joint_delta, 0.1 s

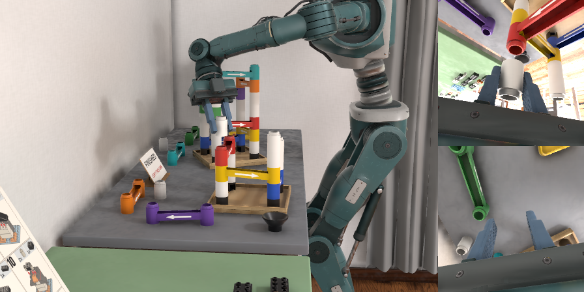R joints 79 36 -97 78 -96 75 -50, 528 -209 131, -1 0 -100, -100 -6 1, 45. L joints 88 72 -104 89 -113 99 -42, 390 550 212, -27 47 -84, -87 -49 0, 31. Torso joints 417. Base. Camera 221 1978 486, 12 -97 -22, -99 -12 -1

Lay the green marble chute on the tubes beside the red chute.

R468448506347510469410500 L500500500500500500499469 B500500500
